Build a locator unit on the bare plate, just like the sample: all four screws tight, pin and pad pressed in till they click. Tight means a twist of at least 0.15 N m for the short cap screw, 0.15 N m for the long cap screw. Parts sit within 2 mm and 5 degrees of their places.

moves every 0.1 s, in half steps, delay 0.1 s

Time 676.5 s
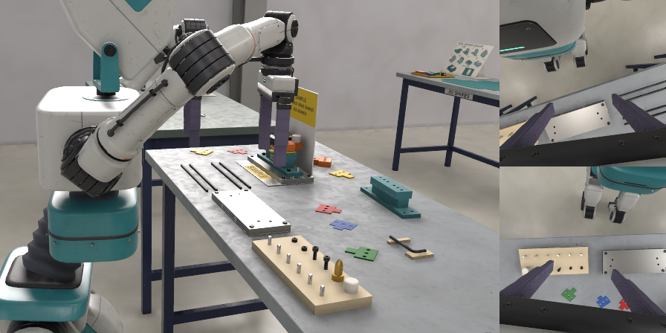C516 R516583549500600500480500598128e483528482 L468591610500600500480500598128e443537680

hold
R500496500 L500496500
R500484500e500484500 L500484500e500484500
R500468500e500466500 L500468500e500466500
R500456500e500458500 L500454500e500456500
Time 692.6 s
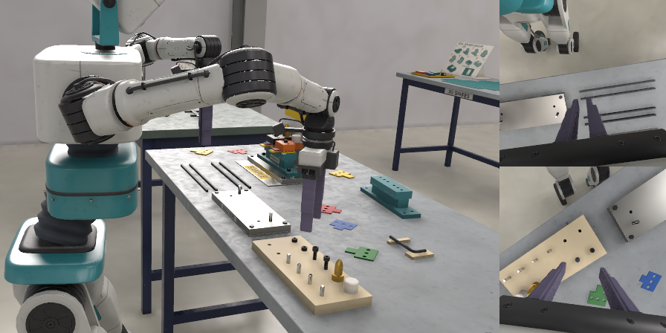C516 R543619539500600501547499588074e500533478 L474603649500600500463500593017e420545701

R546498389498578499500
R540500384498580499500e475502453
R533500383500580500500e473514448
R525498382500578500500e475522449
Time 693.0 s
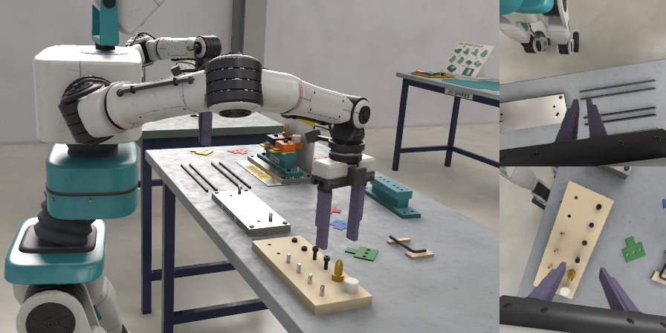C516 R552619513500600500589500545074e494536466 L474603649500600500463500593017e420545701

R520500379497574501500
R517500380498570499500e472520456
R517498380500568500500e475522462
R515500380500564500500
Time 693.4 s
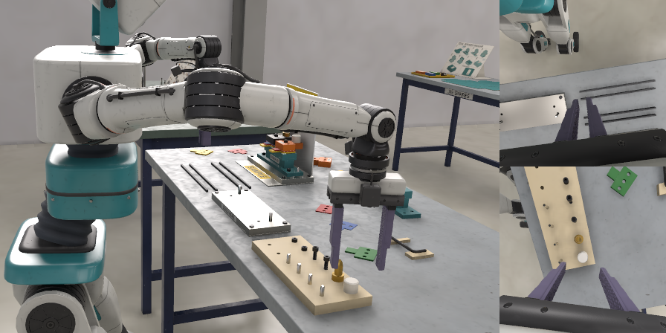C516 R556618487500600501599500489074e488540456 L474603649500600500463500593017e420545701

R515500386498556499500
R514500397498544499500
R514500412498534499500
R510500430497524501500
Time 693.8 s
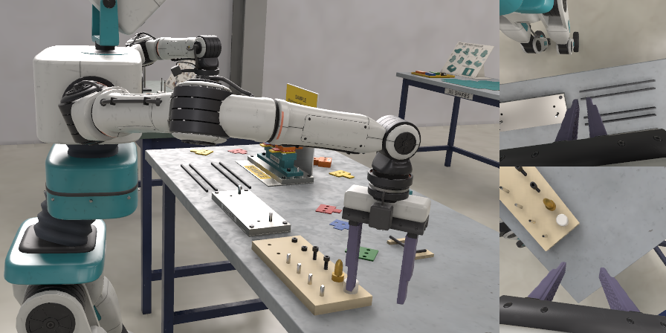C516 R560618462500600501587501451074e485543453 L474603649500600500463500593017e420545701

R507498451498516499500
R505498474
R502500492498502499500
hold
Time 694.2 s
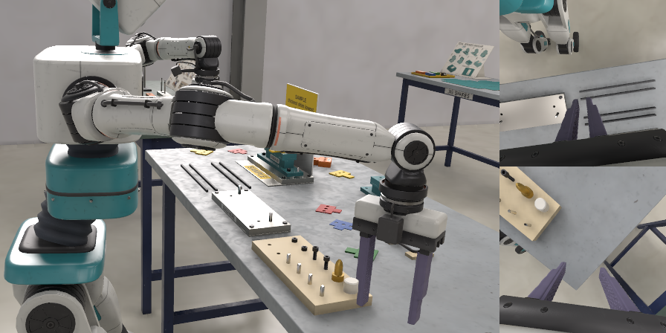C516 R561618453500600501582500442074e486544453 L474603649500600500463500593017e420545701

hold
B500500501
B500500508
B500500521
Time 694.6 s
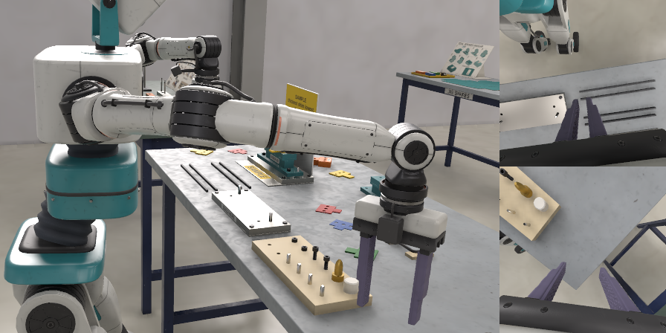C516 R561618453500600500582500442074e487544454 L473603649500600500463500593017e419545701

L499500502 B500500536
R503498504 B500500549
L499500502 B500500559
R501500503 B500500566
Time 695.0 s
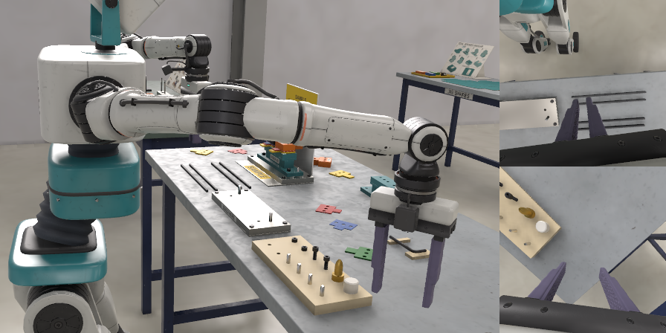C516 R574618474500600500588500453074e502544467 L462603657500600500452500587017e399545702

B500500569
B500500569
B500500566
B500500560
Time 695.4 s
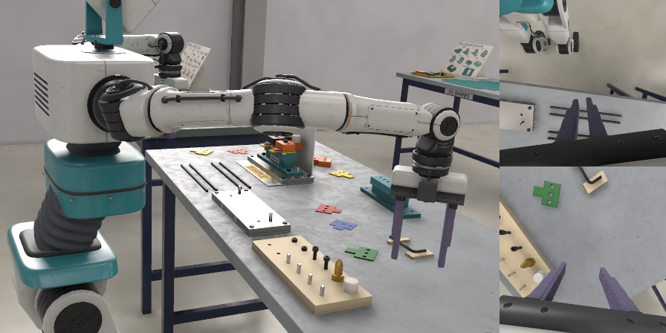C516 R589618512500600500596500473074e521544490 L441603667500600500434500575017e370545697

B500500550
B500500538
R500500497 B500500524
B500500510
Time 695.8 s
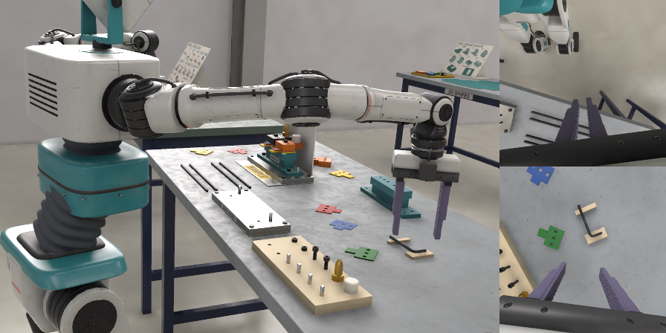C516 R595618538500600500599500487074e529544504 L426603671500600500424500565017e354545691

R501500494 L502500499 B504500509
B512500522
R501502504 B520501538
R501502509 B526501552
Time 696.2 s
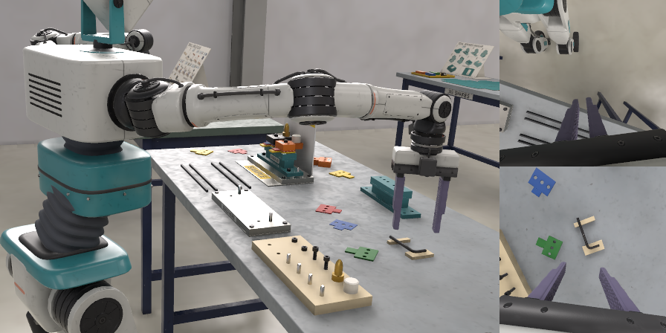C516 R599618549500600500600500492074e536544515 L423603673500600500421500561017e349545691

R499500506 L498502501 B531502561
R499498503 L497500499 B533502566
B533502567
B532502563
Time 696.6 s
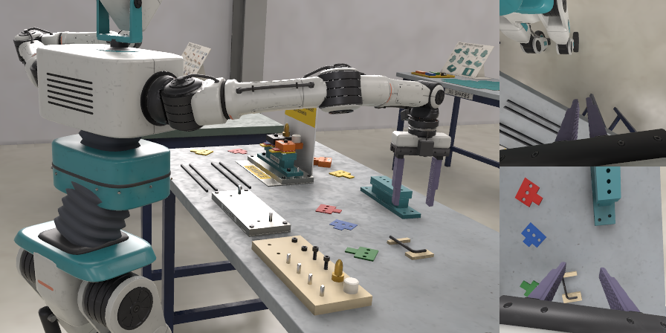C516 R607618597500600500599500511074e553544552 L411603684500600500410500544017e335545687

B528501555
L500500500 B522501544
R501500496 B515501531
B507500515
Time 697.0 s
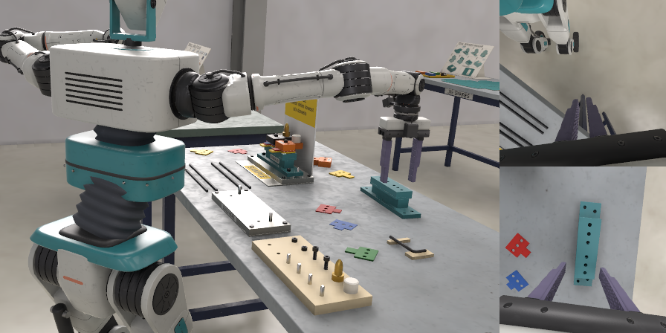C516 R608618637500600500596500527074e561544581 L400603692500600500405500530017e326545682

R501500496 L502498500
hold
R501500498
hold
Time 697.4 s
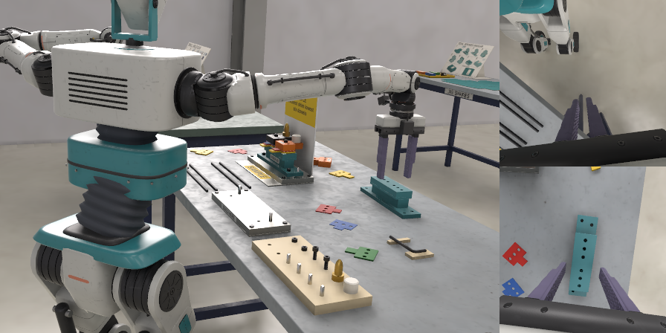C516 R608618639500600500596500528074e561544581 L400603692500600500404500528017e326545682

L500502500
hold
hold
hold
